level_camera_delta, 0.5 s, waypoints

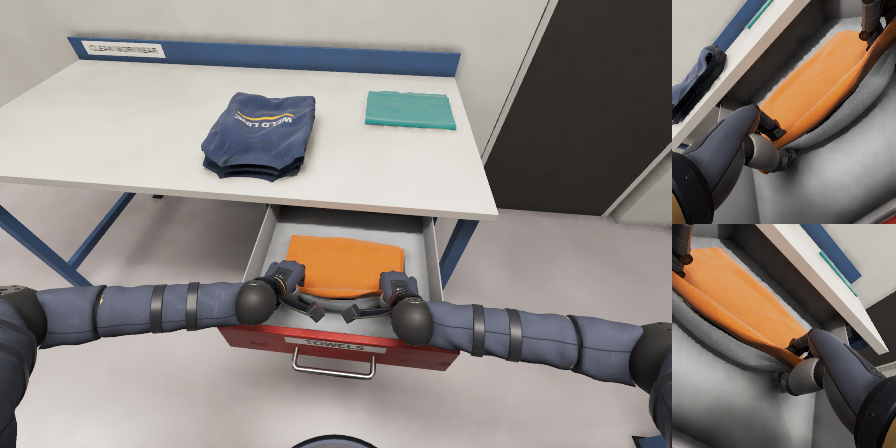R 115 657 339, 1 99 12, 2 -12 99, 11, tips 16 40 123, 20 65 125, 4 66 125, -13 62 123, -27 63 109. L -92 656 363, 1 99 12, -26 12 -96, 8, tips 15 -33 125, 19 -56 126, 3 -55 127, -12 -49 122, -27 -49 110. Base. Head 6 49. Camera 1358, 0 75 66, 100 0 0

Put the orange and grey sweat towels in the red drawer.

R500508502499500500489t501510495i500492498m500497499r501498499l500501500 L500508502499499500492t504467486i501518493m501512495r500501499l500500500 B500500500 E500500
